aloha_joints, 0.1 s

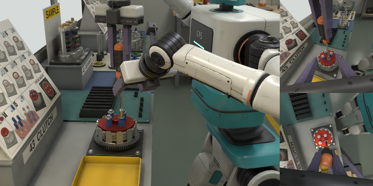R joints 129 2 -101 78 -50 90 15, 400 51 272, 0 1 -100, -84 54 0, 29. L joints 85 80 -73 130 -59 52 -29, 384 131 224, 22 -77 -60, -96 -28 0, 65. Torso joints 357. Base. Camera 484 970 549, -14 -92 -37, -99 15 0
[1.488, 1.392, -1.266, 2.263, -1.026, 0.915, -0.514, 0.50, 2.256, 0.036, -1.769, 1.365, -0.868, 1.562, 0.258, 0.23, 0.357, 0.000, 0.000, 0.000]

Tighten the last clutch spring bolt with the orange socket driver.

[1.489, 1.392, -1.265, 2.264, -1.027, 0.915, -0.512, 0.50, 2.287, 0.021, -1.805, 1.357, -0.832, 1.553, 0.483, 0.00, 0.357, 0.000, 0.000, 0.000]
